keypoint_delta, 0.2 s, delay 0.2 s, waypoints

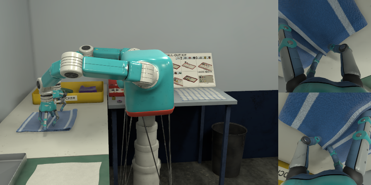R -489 544 1617, 1 100 -1, -100 1 -10, 26, tips 0 -20 124, 96 0 108, 0 19 123, -96 0 109. L -462 539 1365, 1 100 -1, 100 -1 9, 25, tips 0 19 123, 97 0 108, 0 -19 123, -96 0 108. Base. Camera 573, 0 26 97, 100 0 0

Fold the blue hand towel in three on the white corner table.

R490485500494500485504500512t500500500i500500500m500500500r500500500 L488485498500499515499499485t500500500i499500500m500500500r500500501 B500500500
